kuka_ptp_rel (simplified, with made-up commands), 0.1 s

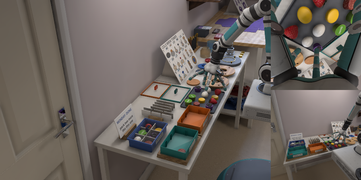R joints 23 5 138 25 31 -37, 436 -102 82, 23 14 -96, 97 -14 21, 157, tips 0 -119 127, 112 -37 129, 68 94 130, -12 22 156, -58 -19 147. Torso joints 584. Base. Camera -2 1631 988, 43 -77 -47, -89 -46 -6

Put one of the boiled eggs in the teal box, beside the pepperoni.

PTP_REL {A1 -0.15, A2 0.99, A3 0.21, A4 0.93, A5 -1.12, A6 -0.93}
